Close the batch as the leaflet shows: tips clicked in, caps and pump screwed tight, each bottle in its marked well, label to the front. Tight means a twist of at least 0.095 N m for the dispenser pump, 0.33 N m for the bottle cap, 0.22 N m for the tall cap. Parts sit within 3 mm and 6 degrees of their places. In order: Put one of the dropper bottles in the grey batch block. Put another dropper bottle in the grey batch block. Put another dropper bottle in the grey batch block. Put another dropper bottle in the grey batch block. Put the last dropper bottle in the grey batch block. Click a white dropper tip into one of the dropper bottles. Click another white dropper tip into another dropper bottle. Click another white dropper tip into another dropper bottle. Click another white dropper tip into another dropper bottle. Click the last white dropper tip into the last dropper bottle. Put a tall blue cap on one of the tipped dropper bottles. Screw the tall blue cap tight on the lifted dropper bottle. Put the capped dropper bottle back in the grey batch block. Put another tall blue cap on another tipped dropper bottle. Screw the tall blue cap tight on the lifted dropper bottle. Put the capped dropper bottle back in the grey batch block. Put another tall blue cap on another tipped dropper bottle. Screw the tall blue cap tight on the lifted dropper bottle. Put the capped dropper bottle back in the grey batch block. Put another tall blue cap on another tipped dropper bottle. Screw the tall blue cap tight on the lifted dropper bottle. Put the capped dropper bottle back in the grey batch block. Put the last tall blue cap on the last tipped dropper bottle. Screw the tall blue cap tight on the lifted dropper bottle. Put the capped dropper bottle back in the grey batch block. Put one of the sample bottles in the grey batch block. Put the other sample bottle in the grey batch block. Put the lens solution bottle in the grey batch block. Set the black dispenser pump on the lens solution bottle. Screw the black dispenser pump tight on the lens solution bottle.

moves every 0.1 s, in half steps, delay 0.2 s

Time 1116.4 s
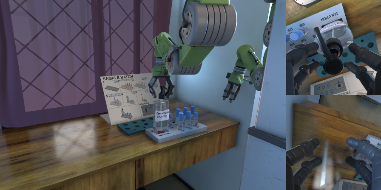C514 R619570517484598512438499421041t519471646i518529647m482529646r482471646e619529436 L519557487500600500401500488048t518532647i518468647m482468647r482532647e530509412

L497446496501506498500
L493446492501510498500
L477456479502522496500
Re500502500 L458470464503536495500e491480475
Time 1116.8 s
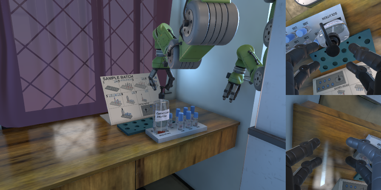C514 R619570517484598512438499421041t519471646i518529647m482529646r482471646e619529436 L519547487500600501400500490048t518532647i518468647m482468647r482532647e529505413

L436492445504548493500e490492460
L420506434507556492500e491504454
L414518428508558493500e492512457
L417524430510560494500e494516465
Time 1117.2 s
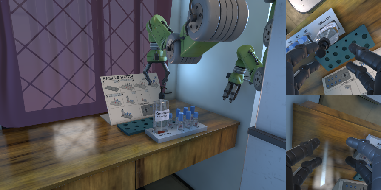C514 R619570517483598512438499421041t519471646i518529647m482529646r482471646e619529436 L511541480504600502401504514048t518532647i518468647m482468647r482532647e528501408

Re500496500 L425544437509560496500
L435566447511560497500
L456586463513560498500
L477598479513558498500
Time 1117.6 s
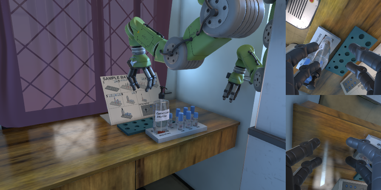C514 R619569517484598512438499421041t519471646i518529647m482529646r482471646e619529436 L494547466511599506416506554048t518532647i518468647m482468647r482532647e527505400

L491588491512546499500
L497568496509532500500
L501536498506518501500
L501512498
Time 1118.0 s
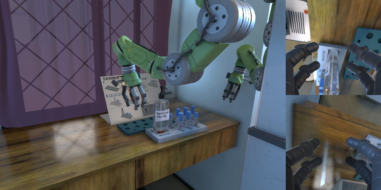C514 R619569517484598512438499421041t519471646i518529647m482529646r482471646e619529436 L488565461518598509444502583048t518532647i518468647m482468647r482532647e526516398

hold
hold
hold
hold
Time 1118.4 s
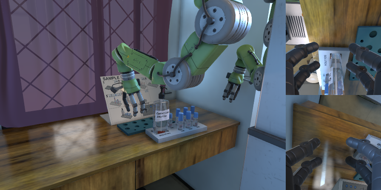C514 R619569517484598512438499421041t519471646i518529647m482529646r482471646e619529436 L488570461518598510451500587048t518532647i518468647m482468647r482532647e527518397

hold
L500500500
hold
hold
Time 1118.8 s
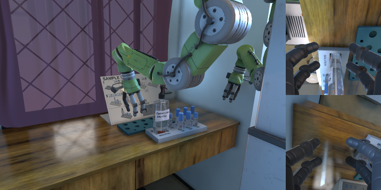C514 R619569517484598512438499421041t519471646i518529647m482529646r482471646e619529436 L488570461518598510451500587048t518532647i518468647m482468647r482532647e527518397

L501498498
hold
hold
hold
